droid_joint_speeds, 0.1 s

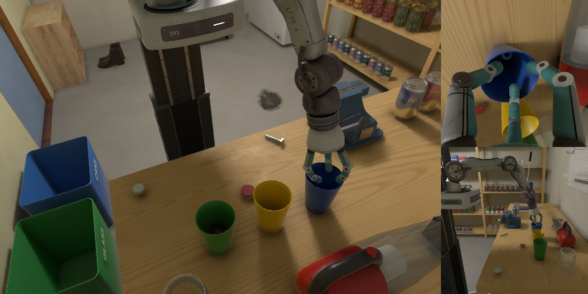R joints -22 77 74 12 59, 524 185 116, 27 11 -96, 77 -62 15, 34, tips 0 -24 123, 20 12 123, -20 12 123. Torso joints 910. Camera 838 -158 609, -69 22 -69, 37 93 -7

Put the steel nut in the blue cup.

[0.01, -0.64, 1.27, -1.08, 0.00, 0.50, 0.000, 0.000, 0.000, 0.000, 0.000, 0.000, 0.000, 0.000, 0.000, 0.000]
